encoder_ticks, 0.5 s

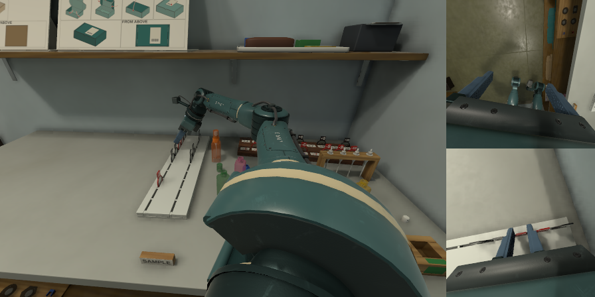R joints 90 78 -90 52 -67 64 -53, 510 -656 62, 57 12 -81, 33 -94 9, 26. L joints 128 25 -113 69 124 -98 39, 520 169 247, 0 0 -100, 0 -100 0, 110. Torso joints 253. Base. Head -67 29. Camera 65 -84 407, 34 -80 -49, -92 -39 0
3077,2938,1029,2635,1291,2774,1444,26,3509,2333,764,2833,3454,930,2496,110,253,0,0,2048,1288,2380

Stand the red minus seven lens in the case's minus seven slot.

3072,2947,1027,2654,1289,2762,1451,26,3509,2333,764,2833,3454,930,2497,110,253,0,0,2048,1288,2380
